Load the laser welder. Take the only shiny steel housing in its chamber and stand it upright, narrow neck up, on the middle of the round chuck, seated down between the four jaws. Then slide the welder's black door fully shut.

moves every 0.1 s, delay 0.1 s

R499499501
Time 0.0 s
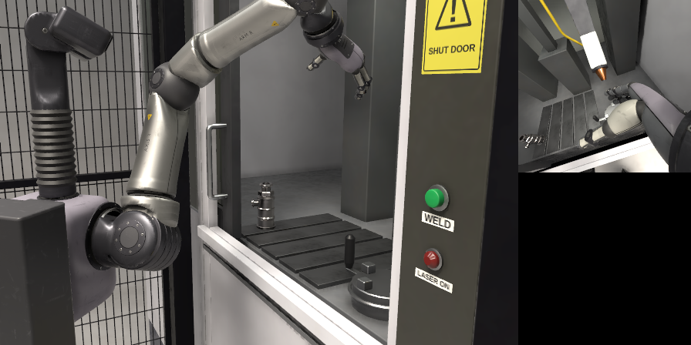C511 R536495469487555583592537490081t513490603i518589604m503590605r489590602e461499465

hold
Ri501500500r500491501
Rm501500500r500464495
Ri502500500m502500500r502446473
Rr502456456
Rr502480460
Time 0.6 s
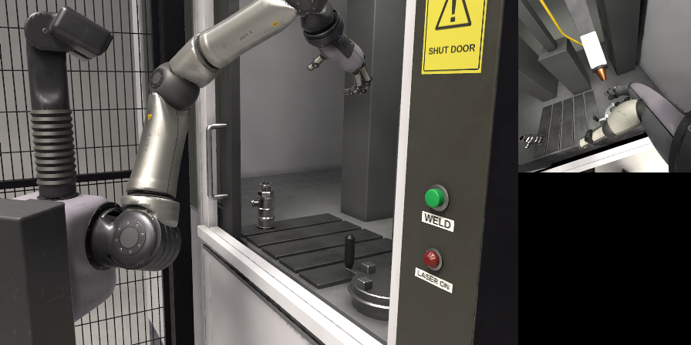C511 R536495469487555583592537490081t513490603i519589604m504590605r489554596e461499464

hold
hold
Rr500500498
R499500501r500500499
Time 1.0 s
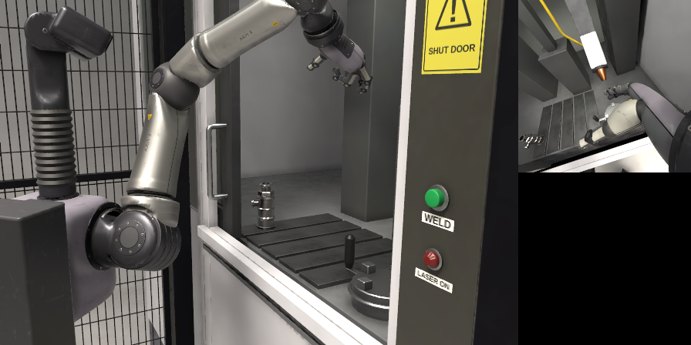C511 R536495469487555583592537490081t513489603i520589604m505590605r491534557e461499464

R500501503499499499500
R504503508499498498500
R508506515498496497500
R512509522497494496500
R516512528496491495500e507503504
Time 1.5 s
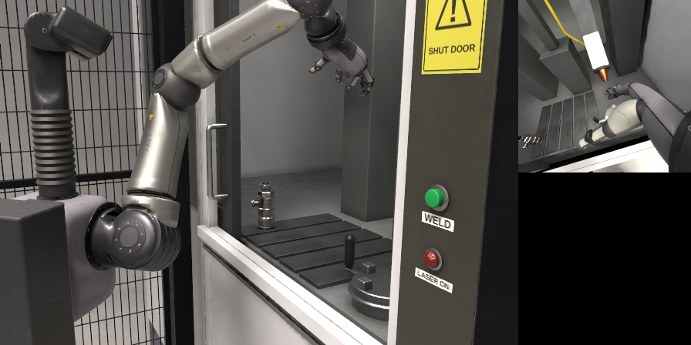C511 R538497472486556581594535493081t513489603i520589604m505590605r491534556e462500465

R519515535495489493500e508504505
R521519541495488492500e510505506
R522523549495486491500e511507509
R522527556496485490500e512508510
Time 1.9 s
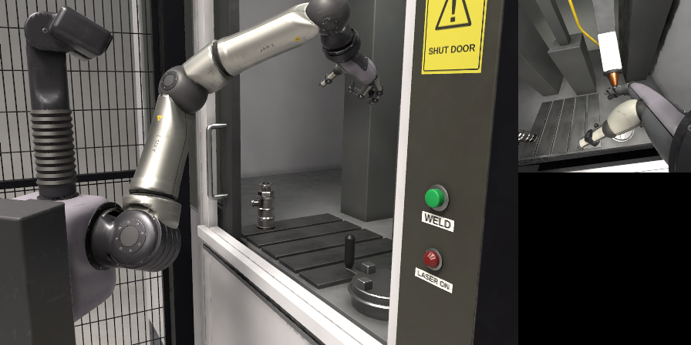C511 R545502484480562576596527503081t513489603i520589604m505590605r491534556e465501467

R521531562497483489500e513509511
R519534568498482487500e514510512
R516537574499481487500e515511513
R511540579500481486500e515512514
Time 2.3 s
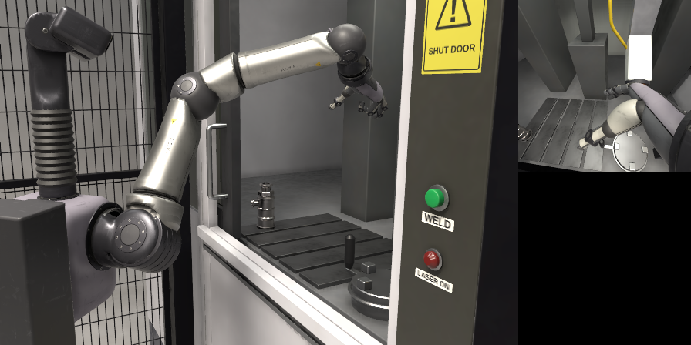C511 R552514505474568568596514523081t513489603i520589604m505590605r491534556e469504471

R506542583502481486500e515514514
R500544586504482486500e515515515
R493544587506483487500e515517515
R486543587508484487500e515517515
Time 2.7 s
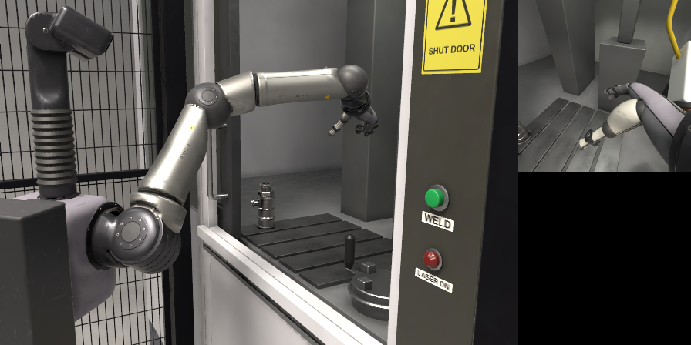C511 R554529534470571563589498545081t513489603i520589604m505590605r491534556e475509476

R480540586510486488500e515518514
R475537584512488489500e514519513
R470533580513491490500e514520513
R467528575513494492500e513520512
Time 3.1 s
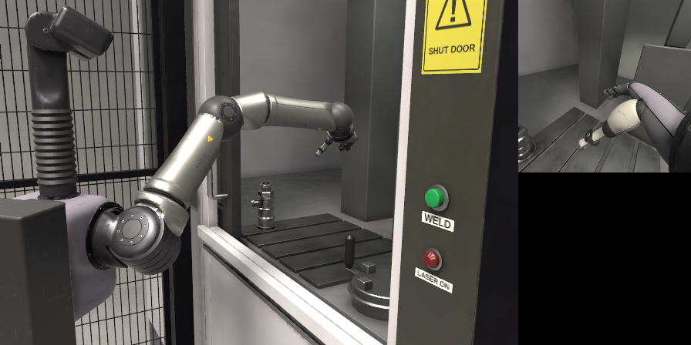C511 R549541560468569565580483557081t513489603i520589604m505590605r491534556e480515481

R465522569513497493500e512520511
R464516562513500495500e512519511
R466512555512503498500e511520510
R468508548510505500500e511520509
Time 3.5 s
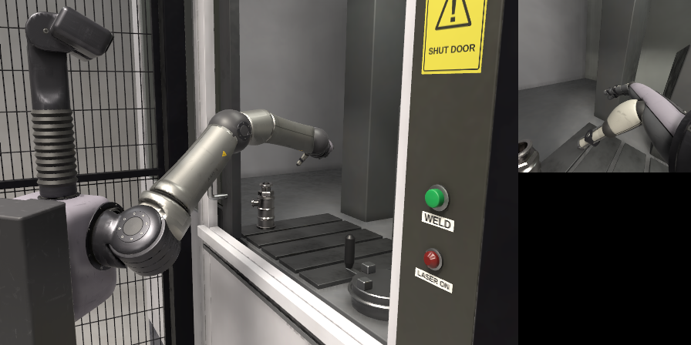C511 R538550586470561573575467558081t513489603i520589604m505590605r491534556e484522485

R471504540507507502500e511519508
R476501532505508504500e511518506
R480498525503509506500e510517505
R484497519501509508500e510518504
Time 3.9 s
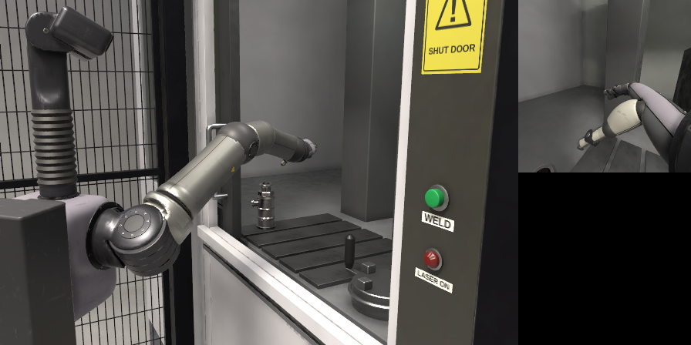C511 R528552601475553581579463548081t513489603i520589604m505590605r491534556e488528488

R487497513498509509500e509516504
R490499507495508509500e508515503
R494500502492506508500e508514502
R497501497489503507500e508514501
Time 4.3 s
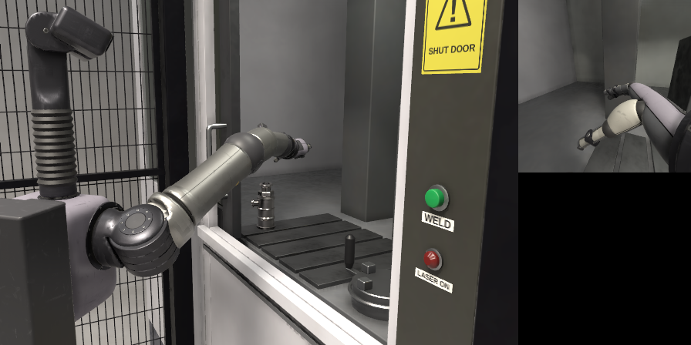C511 R524552607479553582588474539081t513489603i520589604m505590605r491534556e491534489

R498504493486500506500
R499507489484496504500
R497508486484493502500e507511500
R496508485485489501500
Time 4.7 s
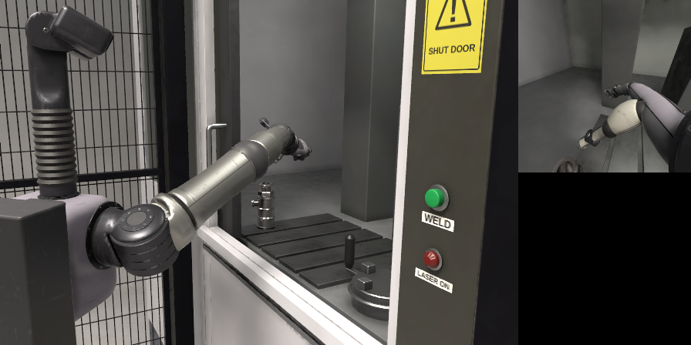C511 R524554605476563574590485541081t513489603i520589604m505590605r491534556e493538490

R496508485487488501500
R495507486489486501500
R493506486490486500500
R493505487492486500500
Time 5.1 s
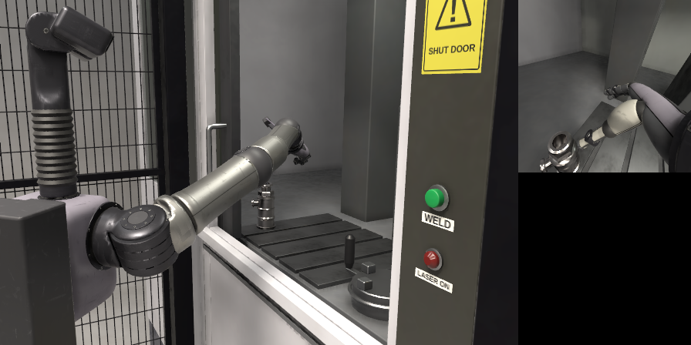C511 R522558599465574557582495556081t513489603i520589604m505590605r491534556e495542490

R494503488494487500500
R494502490496489500500
R495501491497491500500
R495501493498493500500
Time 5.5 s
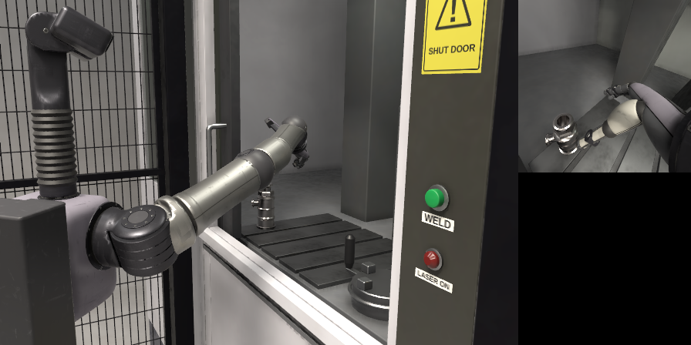C511 R521560595457578546573500568081t513489603i520589604m505590605r491534556e496543490

R497500495498495501500
R497499497
hold
hold
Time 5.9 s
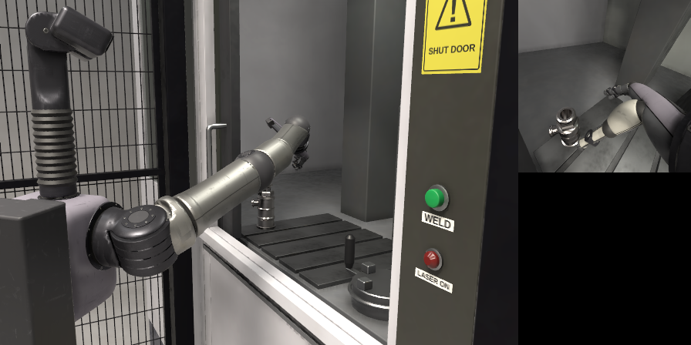C511 R520560593454578542569502572081t513489603i520589604m505590605r491534556e496544490

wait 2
R499499499
R497501501501499499500
R492505505
R485512511502499498500
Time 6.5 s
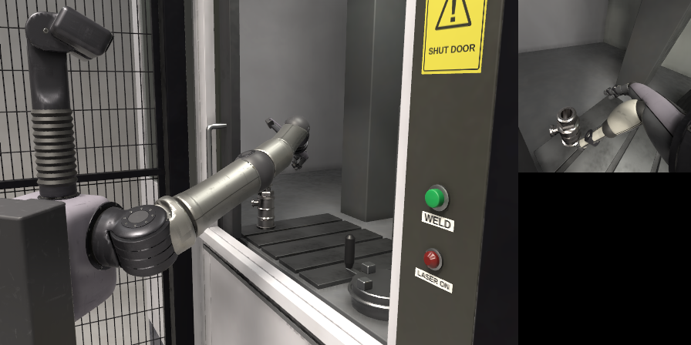C511 R519560594454578542569501573081t513489603i520589604m505590605r491534556e496543490

R477519518503499496500
R473525521504499496500t500507501i500490501m500493500
R475529520503499497500t500512501i500485501m500488500
R479531517t500512501i500487500m500488500
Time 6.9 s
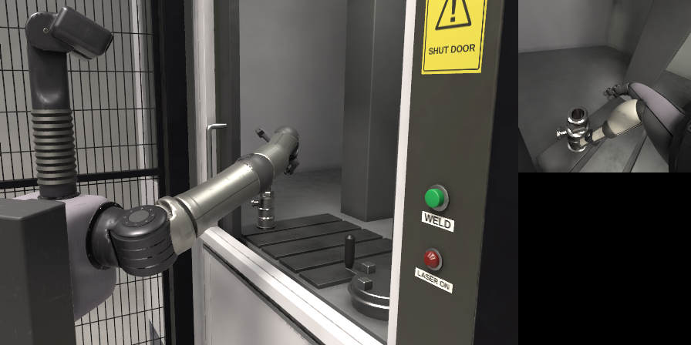C511 R512567600457579544568496573079t513493604i520583605m505586605r491534556e496545491

R483532515501500499500t500511500i500496500m500488500
R486529512t500505500i500496500m500495500
R489524509t500505500m500496500
R492516506t500506500i500495500r500500499
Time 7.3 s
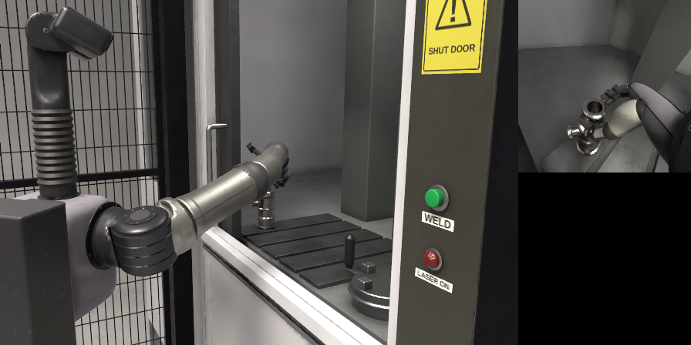C511 R507578605458579545568495573056t513505605i520573605m505574605r491534556e494550494

Rt500502500i500499500m500498500
R497502501
hold
Rt500507500i500492500m500493500
Rt500512500i500488500m500488500
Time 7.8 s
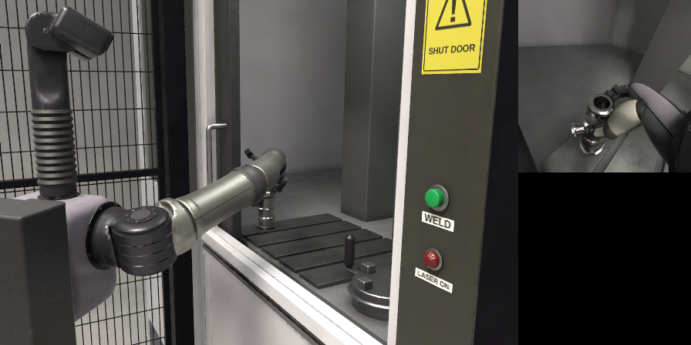C511 R506582606458579545568495573051t513508605i520571605m505572605r491534555e492552496

Ri500488500m500488500
Rt500500499i500498500m500497500
Rt500508498i500499499m500498498
Rt501518496i499495498m500495497r500500498
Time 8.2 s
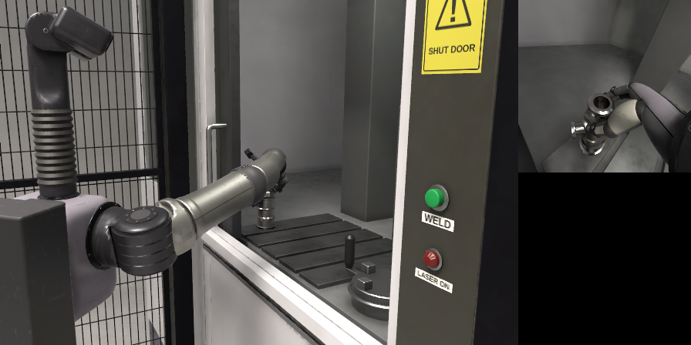C511 R506582606458579545568495573038t513512605i520562606m505564606r491534555e492552496

Rt502524495i499492498m500492497
Rt502521495i499491498m500491497r500500498
Rt502522495i499488498m500488497r500500498
Rr500500498
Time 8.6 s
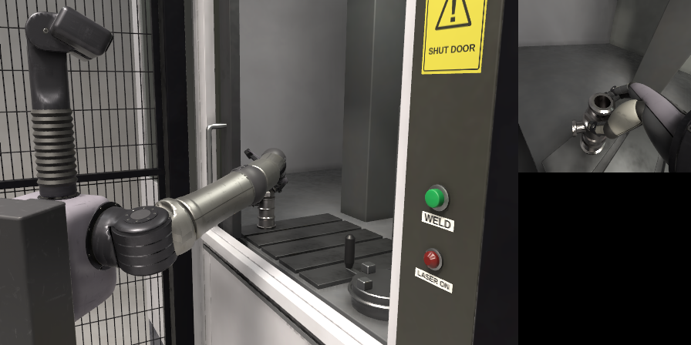C511 R506582606458579545568495573036t513515604i520563605m505564605r491534553e492552496

Rr500500498
Rt502523495r500500498
hold
Rr500501498
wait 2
R498498498t502523494r500501498
R497497498
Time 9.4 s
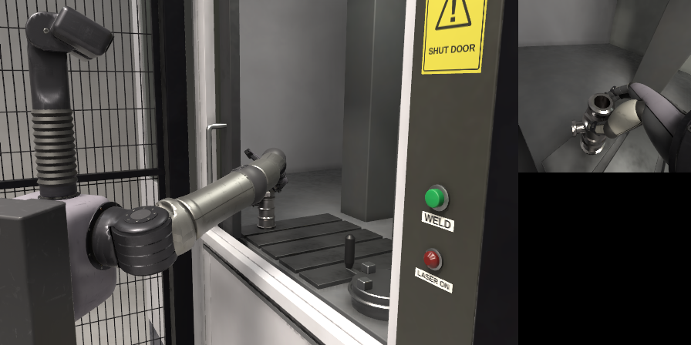C511 R506582606457579545568495573036t513515604i520562605m506564605r491535549e492552496

hold
hold
hold
R499488498
R501477494
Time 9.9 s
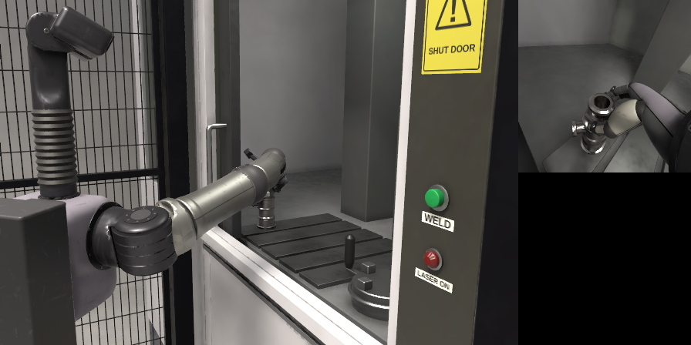C511 R505582606458579545568495573036t513515604i520562605m506564605r491536547e493552495

R508466482500503500500
R516461468500506500500
R523459456500508500500
R526458450500508500500
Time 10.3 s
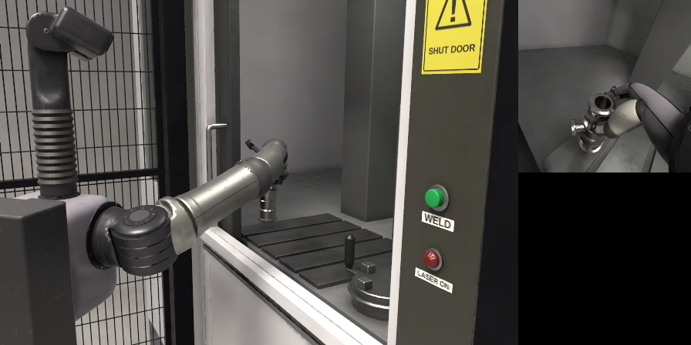C511 R507575604458579545569495572036t512515604i520562605m506564605r491536547e497546490

R526460448500509500500
R526462447500510500500
R527467444499512500500
R527472441499513500500
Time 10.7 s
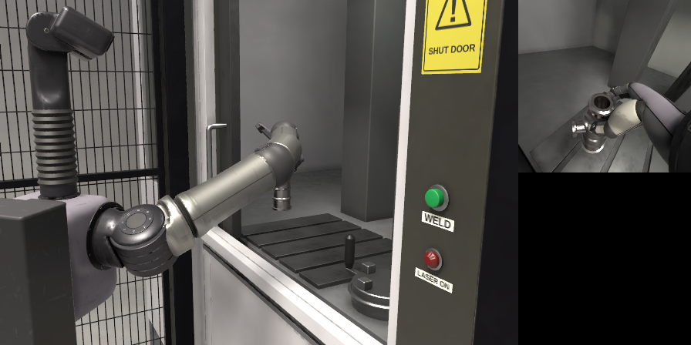C511 R517561587463578550576495564036t512515604i520562605m506564605r491536547e506537473

R527478439499515500500
R526484438500517500500e517506447
R526489437500519499500
R526493436500520499500
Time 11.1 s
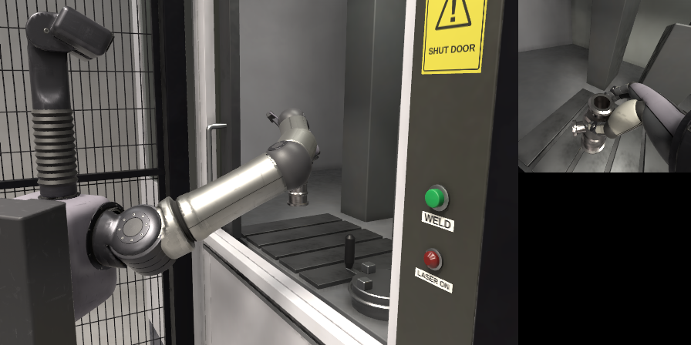C511 R528552565473579556587495549036t512515604i520562605m506564605r491536547e513535454

R526495435499520500500
R525496435499521500500t504523494m499488497r500501500
R525495436499521500500e508534464
R525495437499521500500e507540471
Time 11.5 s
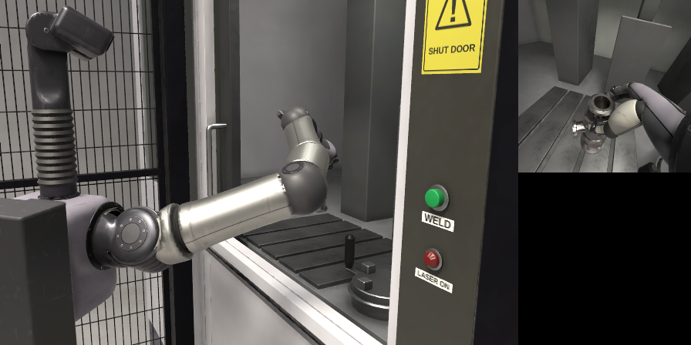C511 R538550542487578561596495527036t512515604i520562605m506564605r491536547e517542438

R526495437499520500500
R526496436499521500500
R526495435499521499500
R525495436499521499500
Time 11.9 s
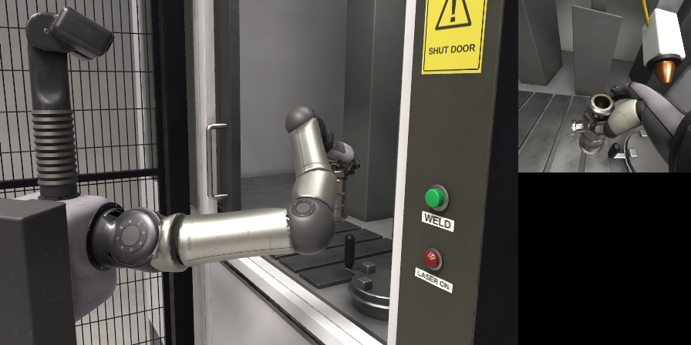C511 R548549521502578562600495502036t514515605i520562605m505563605r491536547e519556428

R526495436499521500500
R526496437499521500500e496523483
R526500438499520500500
R524505442499519500500
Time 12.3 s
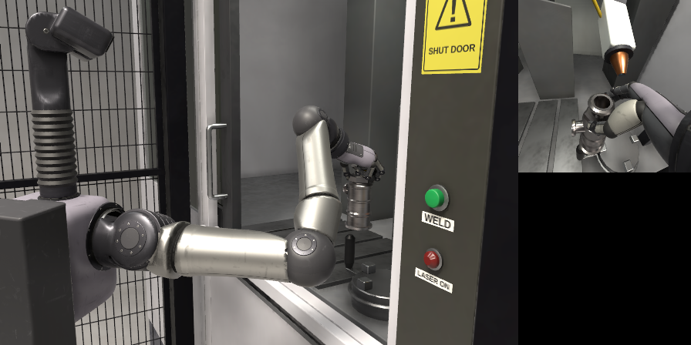C511 R558548499518578560597495478036t514515605i520562605m505563605r491537547e518566422

R520516451499516500500e491524480
R515527463499513500500t501523494m500489497
R509536477
R504537488499504500500
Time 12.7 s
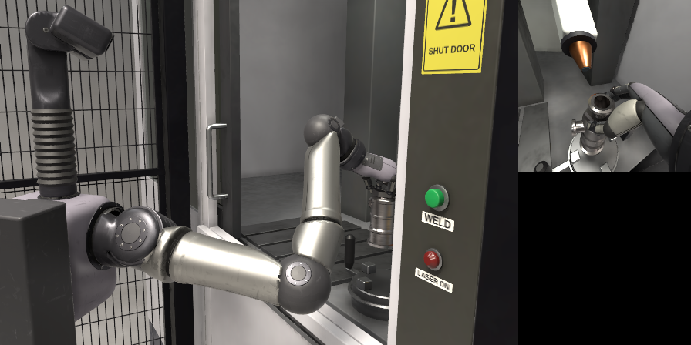C511 R566554481529578555591495459036t514515605i520562605m505563605r491537547e515574415

R500534495
R499527498
R498516500
R498506500
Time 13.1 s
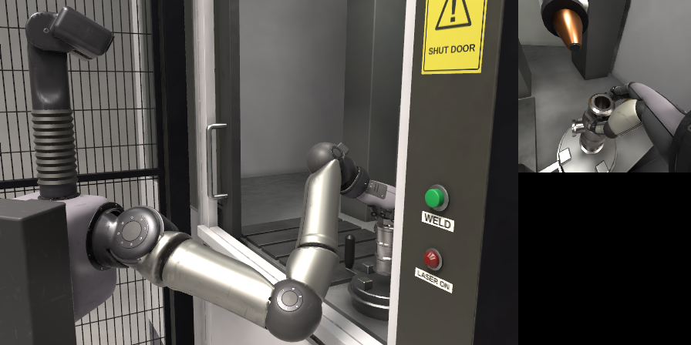C511 R567566477531579553590495456036t513515604i520562605m505564605r491537547e511582410

hold
hold
hold
hold
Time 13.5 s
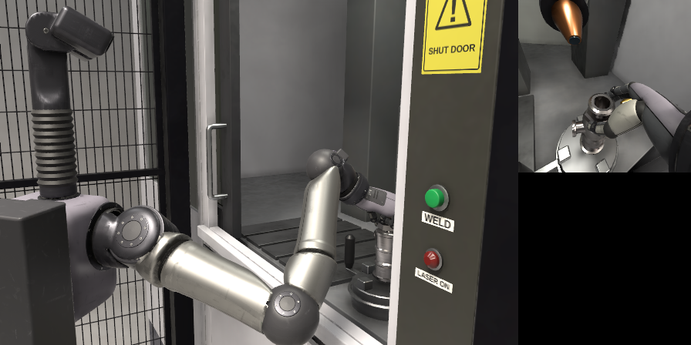C511 R567568477531579553590495456036t513515604i520562605m505564605r491537547e511583409

R499498501
hold
R499498502
hold
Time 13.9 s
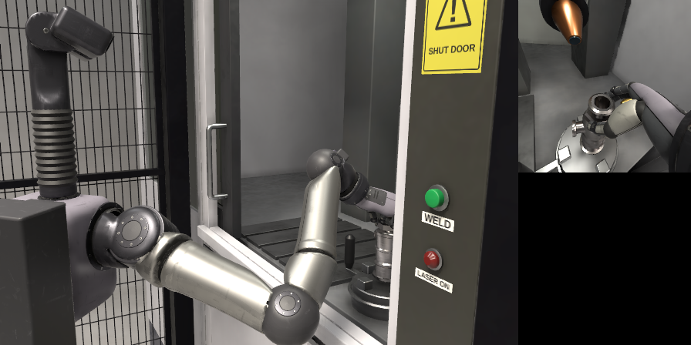C511 R567568477531579553590495456036t513515604i520562605m505564605r491537547e511583409

hold
hold
R499499500
R499500501
